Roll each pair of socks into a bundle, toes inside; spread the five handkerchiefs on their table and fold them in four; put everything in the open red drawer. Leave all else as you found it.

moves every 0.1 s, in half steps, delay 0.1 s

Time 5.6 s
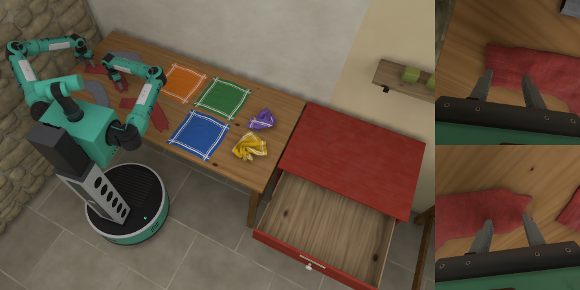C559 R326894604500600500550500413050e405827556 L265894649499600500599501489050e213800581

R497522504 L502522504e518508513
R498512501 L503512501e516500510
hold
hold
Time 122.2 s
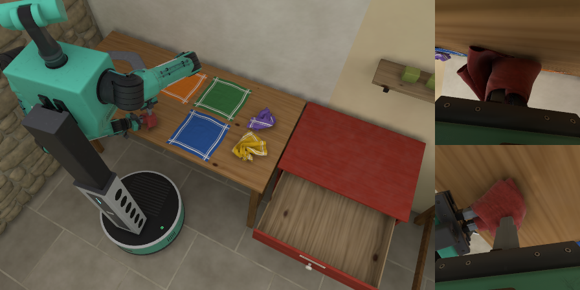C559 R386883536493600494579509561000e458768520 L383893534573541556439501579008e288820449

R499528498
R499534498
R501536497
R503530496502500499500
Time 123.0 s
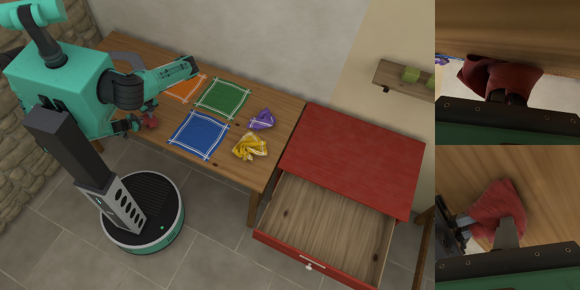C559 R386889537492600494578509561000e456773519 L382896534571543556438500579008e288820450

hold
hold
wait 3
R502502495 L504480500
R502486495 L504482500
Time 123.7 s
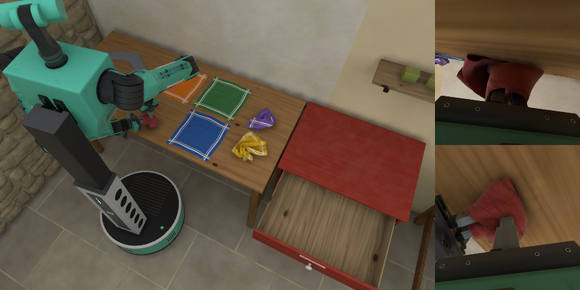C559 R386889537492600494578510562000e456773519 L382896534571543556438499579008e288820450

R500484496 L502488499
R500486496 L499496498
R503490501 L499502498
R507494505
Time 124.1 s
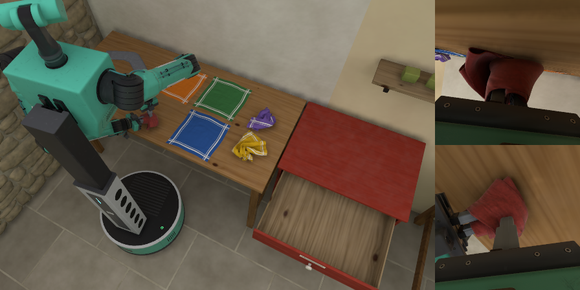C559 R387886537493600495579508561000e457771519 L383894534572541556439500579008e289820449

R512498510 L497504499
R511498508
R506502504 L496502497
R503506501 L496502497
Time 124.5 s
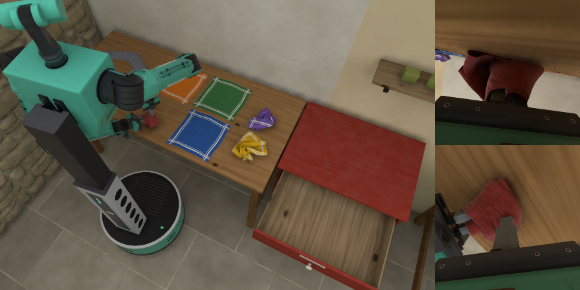C559 R389886539493600495578509561000e458770519 L383894534572541556439500579008e290820449

R499514498
R499520498 L499500498
R499524498
R499526498 L499500498
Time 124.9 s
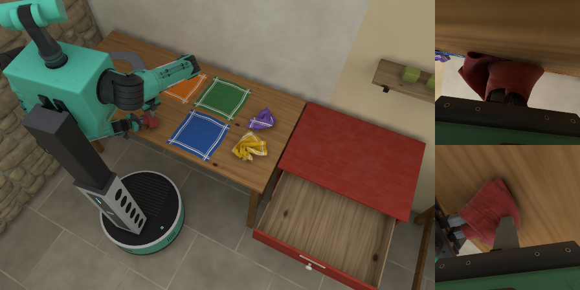C559 R389889539493600495579509561000e457772519 L383895534572541556439500579008e290820448

R498518496
hold
hold
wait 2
R498504496
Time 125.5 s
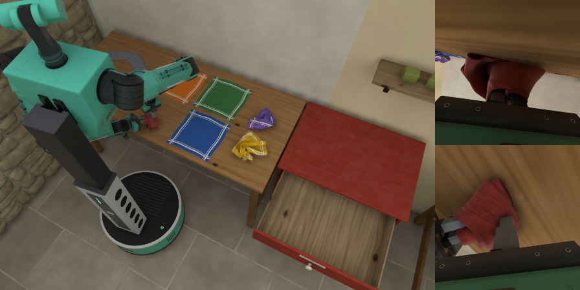C559 R389892539493600495579508561000e456774518 L383895534572541556439500579008e290820449

R498506496
R497508495
R497508495 L499498498
R497508495 L496496497
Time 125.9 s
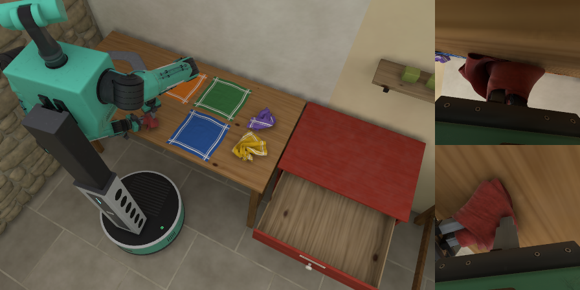C559 R389893539493600495579508561000e455774518 L383895534572541556439500579008e290820449

R497508495 L495496496
R495508496 L493496495
R495506496 L492496493
R498504496
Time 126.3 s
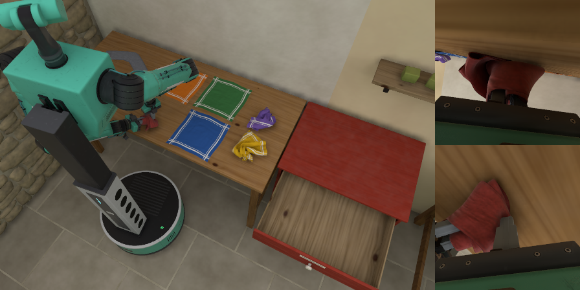C559 R389895539493600495578508561000e455776518 L382895533572541556439500579008e289819448

hold
hold
hold
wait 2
R513472503 L499498498500500500497
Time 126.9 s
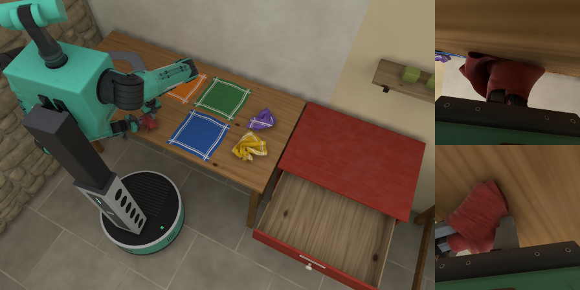C559 R389895538493600495579508561000e454776517 L381895533572541556439500579008e289819447

R526444507
R530436510
R529438508 L499500498
R527442509
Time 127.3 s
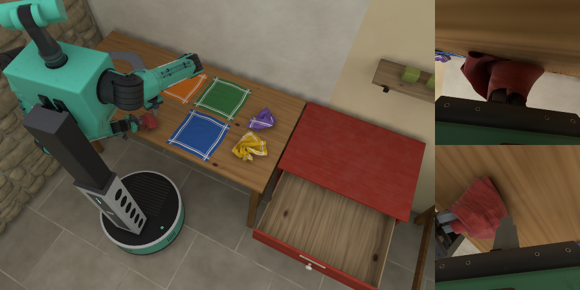C559 R394885540493600495578508561000e461769518 L382895533572541556439500579005e289819447

R527448509
R522456507 L499498498500500500490
R518462504500502500500
R517470503499512498500
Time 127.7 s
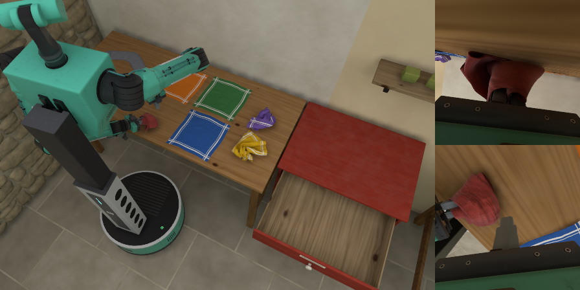C559 R400874542493600495579508561000e468760518 L382895533572541556439500579005e289819447

R517476503499522498500 L497498499502500499500
R514478502501526497500 L496490502503500496500e496502502
R514480502501528497500 L496480502504500495500
R513480503499528498500 L494464505504500495500
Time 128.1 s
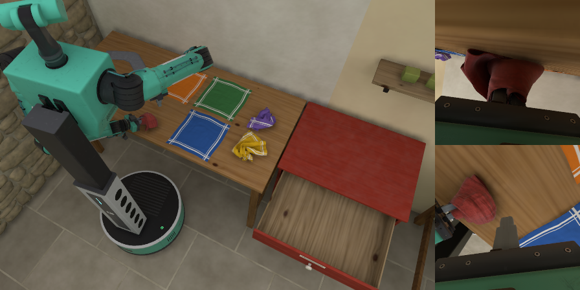C559 R403869543494600496586507550000e472757516 L381894533573540556439501579005e288819447

R513480503499526498500 L488450508504500494500
R513480503501526497500 L486440512504500494500
R512482501501526497500 L485436514506500495500
R512484501501526497500 L486434516506500495500
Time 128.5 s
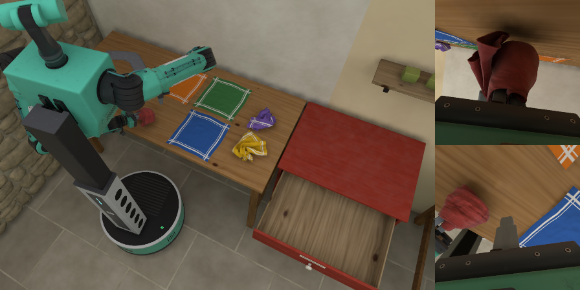C559 R407865544495600497596506529000e476755513 L379882535574535557439500579005e281818447

R512484501501526497500 L486434516505500493500
R512484501501528497500 L484438517505500493500
R512486501499528498500e509490495 L483440520505500493500
R509486500499526498500e507492496 L481438525506500490500
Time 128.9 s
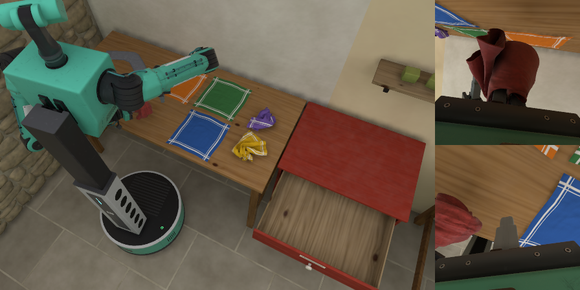C559 R409862544496600499599504511000e479754511 L376870539575530559439500579005e271818451

R509488500500526496500 L479436529506500490500
R509490500501526497500 L476436532507500492500
R507490501501526497500 L475434535507500492500
R506490499499526498500 L475434540507502492500
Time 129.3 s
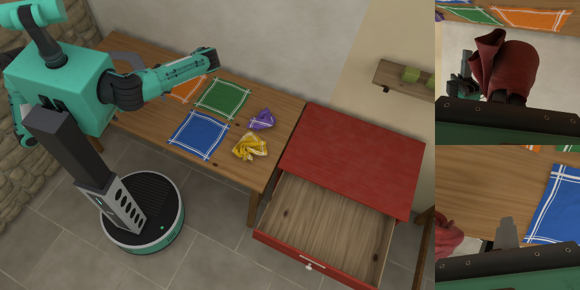C559 R411859545497600499600503491000e481753509 L372857546577523560439500579005e262817456

R505492497499528498500 L473432543507500492500
R504494498501528497500 L470430547507500492500
R504494498501526497500 L470428547507500492500
R504496498501526497500 L469428549506500490500
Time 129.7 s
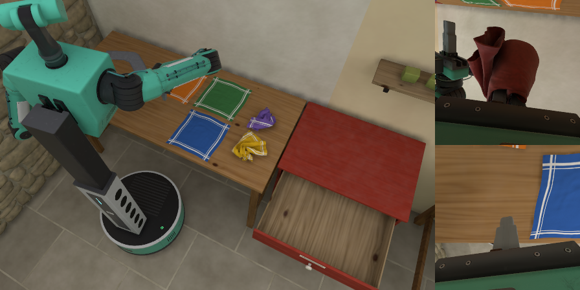C559 R413858545499600500595501468000e483754508 L365840557578514560439500579005e252815466

R502496499501524497500 L468432548507500492500
R502498499499516498500 L481458528504500495500
R499498498 L493484508
hold
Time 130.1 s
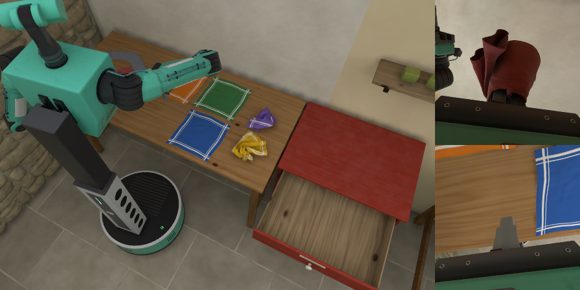C559 R413858545500600500589500454000e483755507 L360830566579509561439500579005e244812475

hold
hold
hold
hold
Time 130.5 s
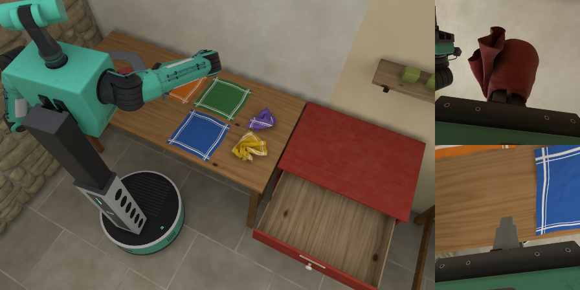C559 R413857545500600499589499454000e483755507 L360829565579509561439500579005e244812475

hold
hold
hold
hold
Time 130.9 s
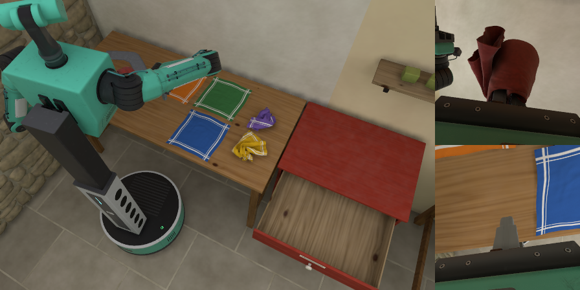C559 R413858545500600499589499454000e483755507 L360830566579509561439500579005e244812475

hold
hold
hold
hold
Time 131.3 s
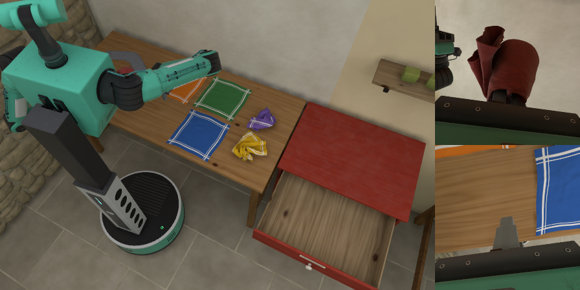C559 R413857545500600499589499454000e483755507 L360830566579509561439500579005e244812475

hold
hold
hold
hold
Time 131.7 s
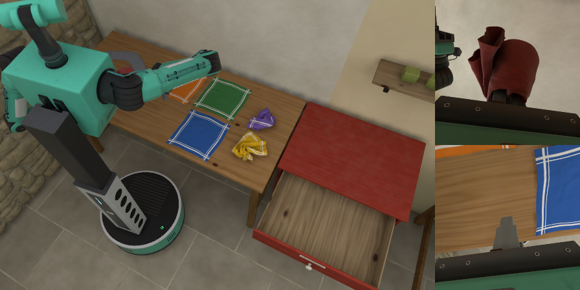C559 R413857545500600499589499454000e483755507 L360830566579509561439500579005e244812475

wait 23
L499498498502500499500
L499498498508500503500
L501498497536502527500
L501500497568506553500
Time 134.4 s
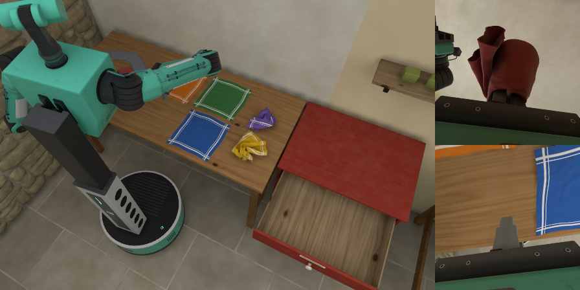C559 R413858545500600499589499454000e483755507 L360829566579508561439498579005e246813473

L499500498582508564500
L499500498585508565500
L499498498587506565500
L498498496587506565500e509504491
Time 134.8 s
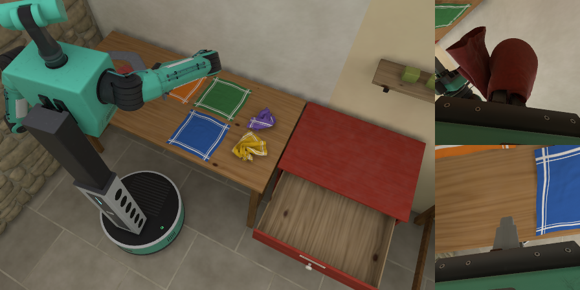C559 R413858545500600499589499454000e483755507 L360830566579508561455441567005e246813473

L500500496586506566500e512504489
L499500498583506565500e515506486
L499500498572506557500e484494526
L499500498563506549500
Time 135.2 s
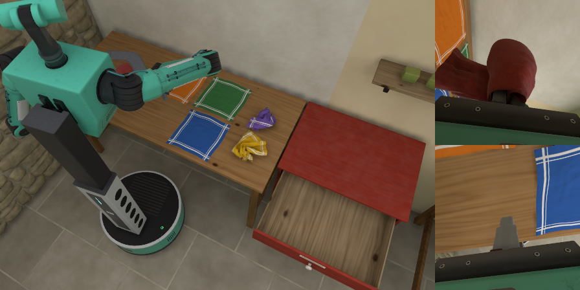C559 R413857545500600499589499454000e483755507 L360829565579508561500401513005e249814469

L497500499562506547500
L499500498570506554500
R501498497 L500498496581506562500
L500498496586506566500
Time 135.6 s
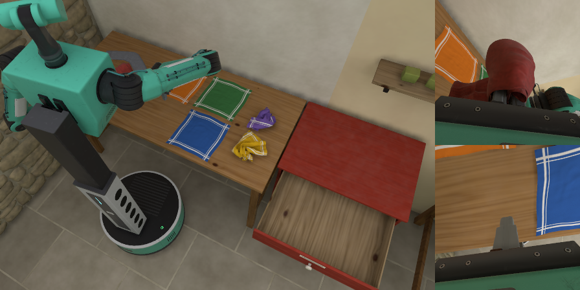C559 R413858545500600499589499454000e483755507 L360830566579508561537414464005e244812475

L499498498586506566500
L498500501585506565500
L498500501585508565500
L499498498583508565500
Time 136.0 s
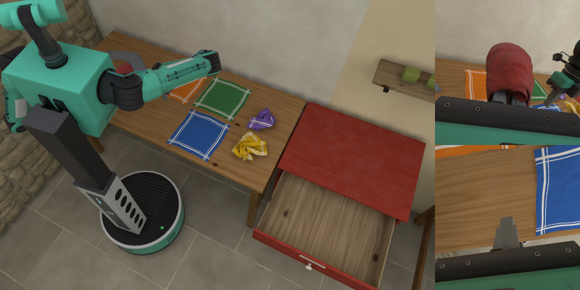C559 R413857545500600499589500454000e483755507 L360830566578507562562488422005e245812474

L499498498583506565500
L499498498586506566500
L501498497586506566500
L501498497586506566500
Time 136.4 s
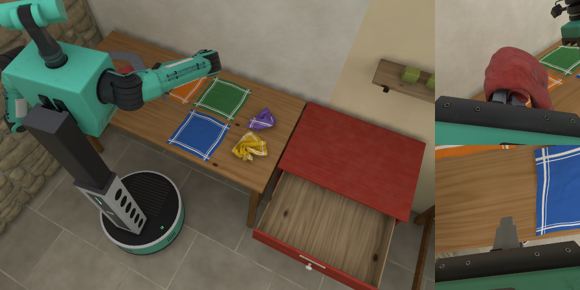C559 R413857545500600499589499454000e483755507 L360830566579508561543564436005e245813474

L499498498585508565500
L499498498585508565500
L499498498586508566500
L499498498586506566500
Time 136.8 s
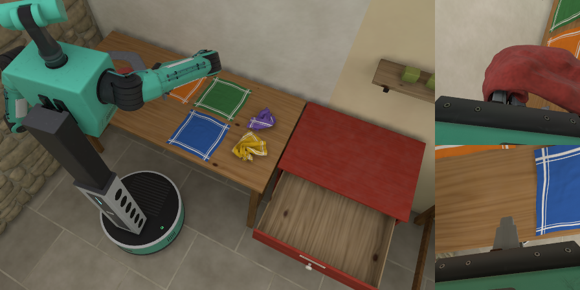C559 R413858545500600499589499454000e483755507 L360830566579507561497600491005e245813474

L499498498585506565500
L499498498585508565500
L499498498586508566500
L499498498586506566500
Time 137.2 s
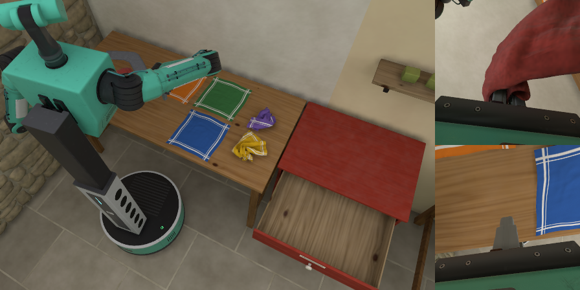C559 R413857545500600499589499454000e483755507 L360829566579507561454572552005e245813474

L499498498583506565500
L499498498583506565500
L499498498586508566500
L501498497586508566500
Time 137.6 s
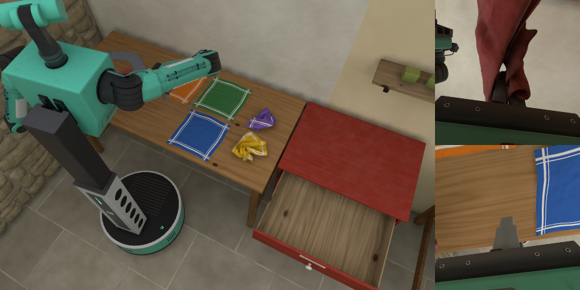C559 R413857545500600499589499454000e483755507 L360830566579508561439499579005e245813474

L499498498586506566500
L499498498585506565500
L498498496585508565500e498500505
L500498496584506567500e491498513
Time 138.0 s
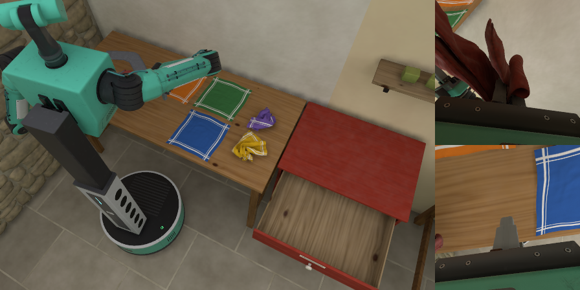C559 R413858545500600499589499454000e483755507 L360830566579508561464426556005e248814471

L499498498586506568500e512504492
L499498498567506551500e520506481
L501500497546504537500e473490539
L501498497539502532500
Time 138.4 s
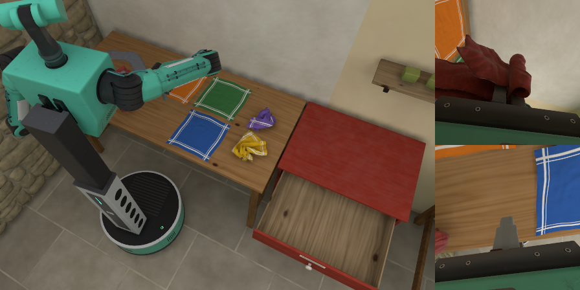C559 R413858545500600499589499454000e483755507 L360829566579508561506400505005e249814469

L496500500540504529500e484492522
L496498497552504541500
L500498496575506558500
L502498495585506565500
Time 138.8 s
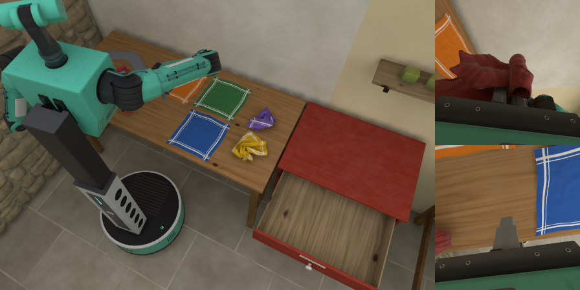C559 R413858545500600499589499454000e483755507 L360830566579508561526406479005e245812475

L501496497585506565500
L500498500559504546500
L499498498524502521500
L499498498
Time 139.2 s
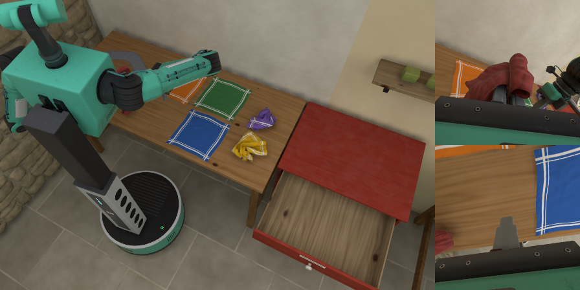C559 R413857545500600499589499454000e483755507 L360830566579508561558458430005e245813474

hold
hold
hold
L501498497502500499500
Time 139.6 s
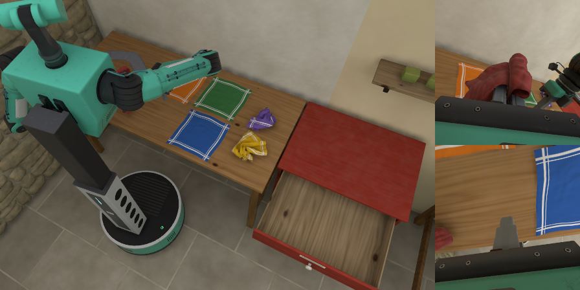C559 R413857545500600499589499454000e483755507 L360830566579508561559461430005e245813474

hold
hold
hold
hold
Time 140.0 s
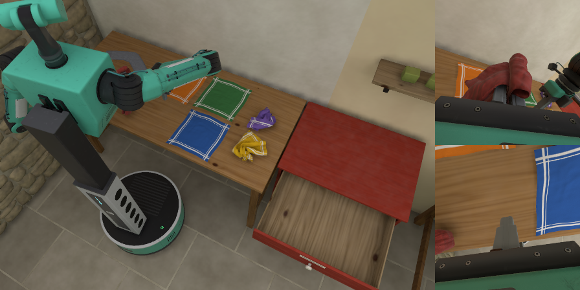C559 R413858545500600499589499454000e483755507 L360830566579508561559461429005e245813474

hold
hold
hold
hold
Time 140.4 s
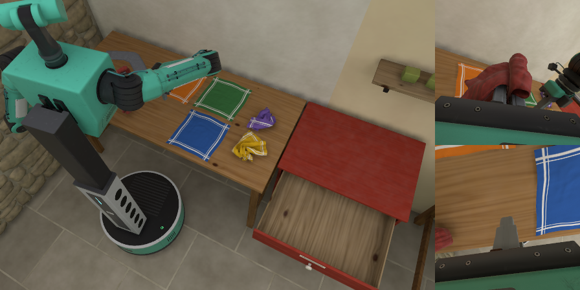C559 R413857545500600499589499454000e483755507 L360830566579508561559461429005e245813474

hold
hold
hold
hold
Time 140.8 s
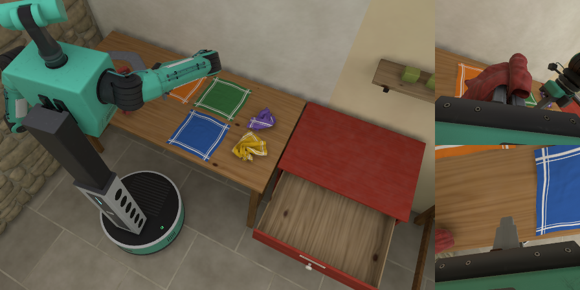C559 R413857545500600499589499454000e483755507 L360830566579508561559461429005e245813474

hold
hold
hold
hold
R484506499500502500500 L487506497496500502500
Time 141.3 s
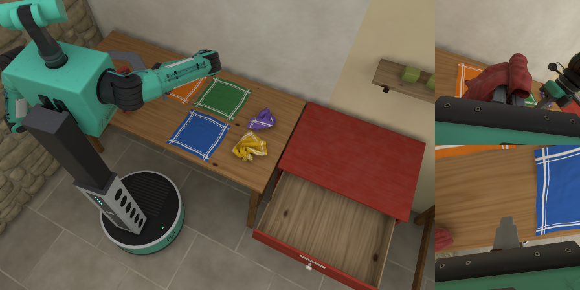C559 R413857545500600499589499454000e483755507 L360830566579508561559461429005e245813474

R468514499500504500500 L477514498495500503500
R462516499502504499500 L470518499495498503500
R462516501502504499500 L470520499495498503500
R463516499500506500500 L472520498493498504500
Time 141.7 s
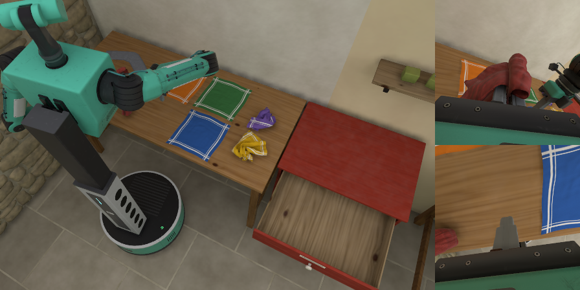C559 R408860545500600500588500452000e479758509 L356832566578511562560459431005e242811474

R465516498500506500500 L471522501494498505500
R464516500500506500500 L471522501496498505500
R464516500 L471522501495498503500
R463516499501504502500 L471524501493498504500
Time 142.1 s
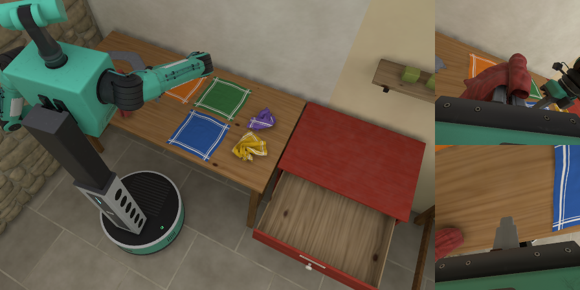C559 R400864545501600499586499448000e473763513 L350837566577516562562458434005e238808474

R464516500503506501500 L470526502494498505500
R466516499500506500500 L470526502496498506500
R465516498500504500500 L471526504496498506500
R464516500500504500500 L469528505496498506500
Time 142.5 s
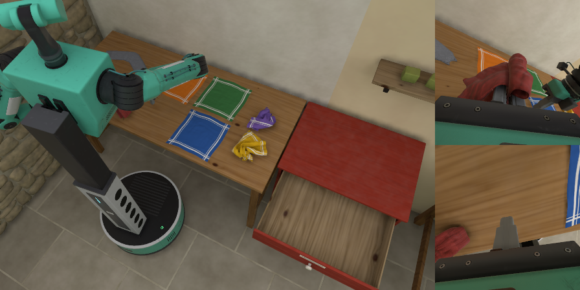C559 R392868546500600500584499445000e467767515 L343843567575521562564457437005e234805475

R463516499500504500500 L469530505496498506500
R466516499500506500500 L469532505496498506500
R466514499502506499500 L469530505496498506500
R465516498502506499500 L467532506495498507500
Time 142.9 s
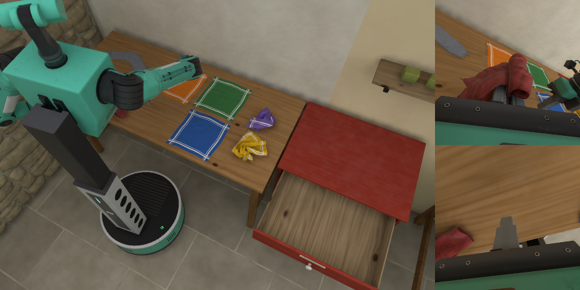C559 R385871546500600499582499443000e460772517 L337849568574526562567457439005e230802477

R468514499501504502500 L469530505495498507500
R479508499501502502500 L481520503
hold
hold
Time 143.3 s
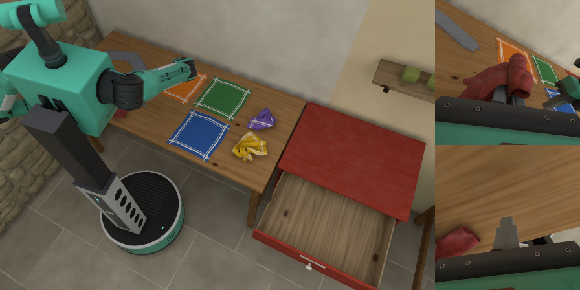C559 R377875546500600500580500440000e454775518 L329856570572531562569458441005e227800480

hold
hold
L499498498
R502498499
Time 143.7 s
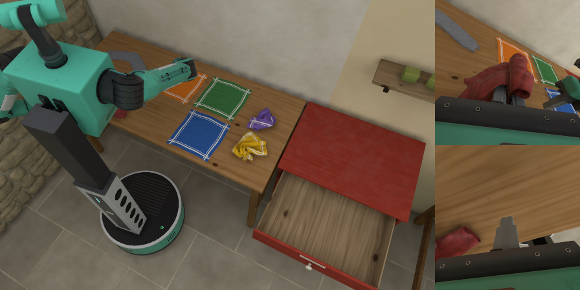C559 R377875546500600500580500440000e454776518 L329856570572531562569458441005e227800479

hold
hold
hold
hold
R483506497506500508500
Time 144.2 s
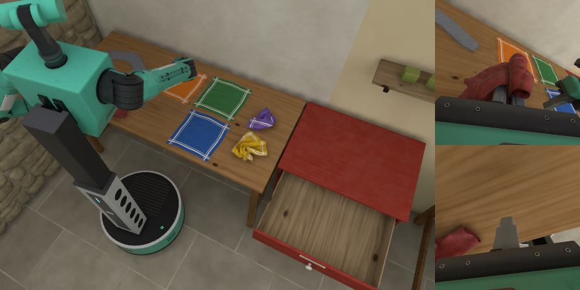C559 R378875546500600500580500440000e454775518 L329856570572531562569458441005e227800480

R464512496514500518500
R459514494516498523500
R460514496516498523500
R460514496515498521500
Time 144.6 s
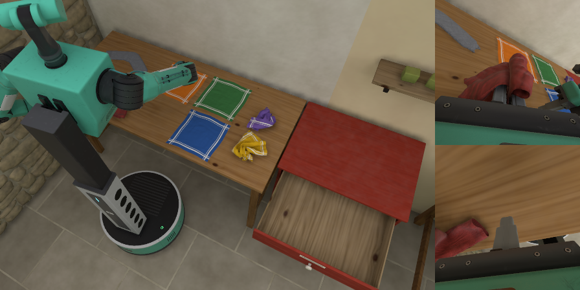C559 R370878546487599509579516441000e455779515 L329856570572531562569458441005e227800480

R458514497515498521500
R459514499516500523500e500528478
R460514496516500523500
R460512496517498520500
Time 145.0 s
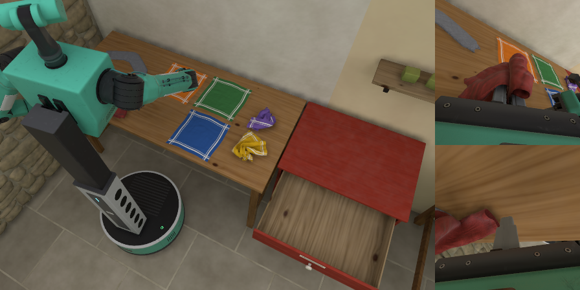C559 R361881546471594520576535445000e455785510 L329856570572531562569458441005e227800480

R460510496517498520500
R461512498516500523500
R464512496515500521500
R478506496509500513500
